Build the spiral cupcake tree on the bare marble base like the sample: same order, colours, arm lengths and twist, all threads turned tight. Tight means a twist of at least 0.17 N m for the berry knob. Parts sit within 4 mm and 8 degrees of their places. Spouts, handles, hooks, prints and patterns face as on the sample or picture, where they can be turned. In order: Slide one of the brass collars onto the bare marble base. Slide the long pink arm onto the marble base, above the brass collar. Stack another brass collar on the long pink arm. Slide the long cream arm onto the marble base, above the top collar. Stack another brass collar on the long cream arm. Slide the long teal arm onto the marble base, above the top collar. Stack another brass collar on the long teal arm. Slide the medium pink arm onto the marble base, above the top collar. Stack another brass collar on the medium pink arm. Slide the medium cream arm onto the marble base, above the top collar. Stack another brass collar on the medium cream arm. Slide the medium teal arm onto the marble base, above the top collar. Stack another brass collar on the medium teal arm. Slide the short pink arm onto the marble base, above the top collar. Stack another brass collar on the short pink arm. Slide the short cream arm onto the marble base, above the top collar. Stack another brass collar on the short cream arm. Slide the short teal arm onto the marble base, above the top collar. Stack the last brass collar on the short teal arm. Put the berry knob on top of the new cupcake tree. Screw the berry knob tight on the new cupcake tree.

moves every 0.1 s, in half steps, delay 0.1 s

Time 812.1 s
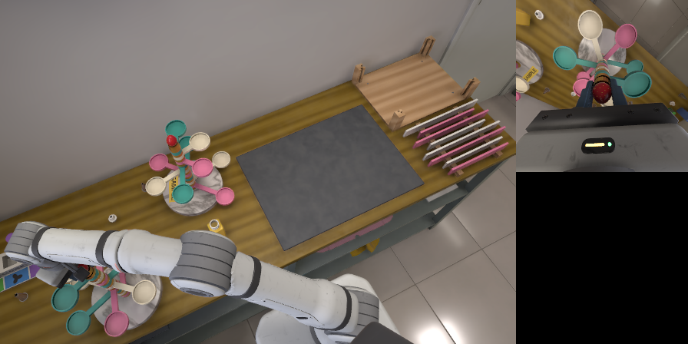C561 R377726303501600500448500414030e467650289

R500500500500616500500
R500500500501616501500
R500500500501616501500
R500500500499616501500
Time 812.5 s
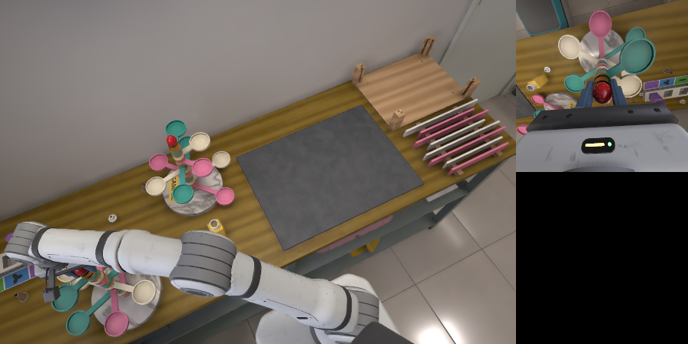C561 R377726303500600500403501477030e467650289

R500500500499616501500
R500500500499616501500
R501498501500616500500
R501498501500616500500
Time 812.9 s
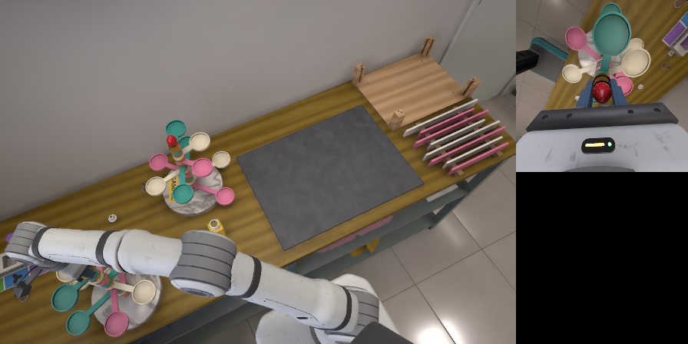C561 R377726303500600500415501553030e467650289

R501498501500616500500
R501498501500616500500
R501498501500608500500
R501498501500572500500
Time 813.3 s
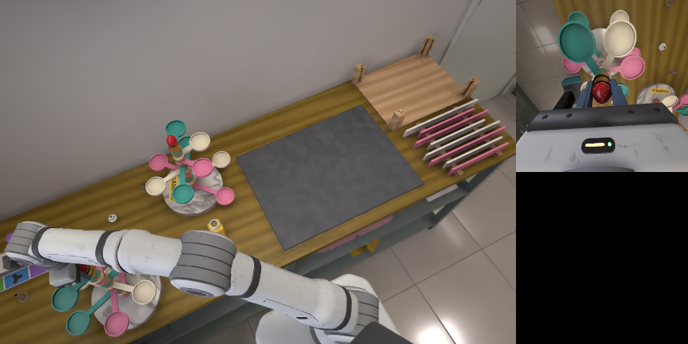C561 R377726303501600500470500595030e467650289

hold
hold
hold
R500498500500500500509
hold
